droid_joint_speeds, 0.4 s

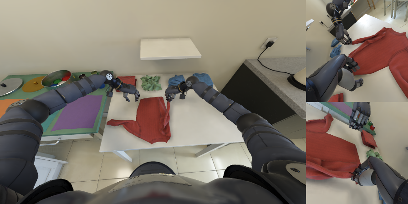R joints 45 38 -53 84 73 -58 -29, 576 -155 77, 0 0 -100, 51 86 0, 0, tips 19 39 126, 21 55 127, 4 52 125, -13 47 121, -27 49 110. L joints 69 36 -83 78 104 -57 -55, 562 107 114, 0 0 -100, -7 100 0, 31, tips 15 -24 124, 21 -70 125, 4 -70 125, -12 -70 122, -28 -72 109. Torso joints 739. Base. Camera 124 -5 662, 60 -4 -80, -7 -100 0

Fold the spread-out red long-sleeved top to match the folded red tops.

[0.15, -0.30, -0.06, -0.40, 0.20, -0.14, -0.57, 1.00, 0.000, 0.000, 0.000, 0.000, 0.000, 0.000, 0.000, 0.000, 0.000, 0.000, 0.000, 0.000, 0.000, 0.000, 0.000, 0.00, 0.00, 0.00, 0.00, 0.00, 0.00, 0.00, 0.68, 0.000, 0.000, 0.000, 0.000, 0.000, 0.000, 0.000, 0.000, 0.000, 0.000, 0.000, 0.000, 0.000, 0.000, 0.000, 0.000, 0.000, 0.000, 0.000]
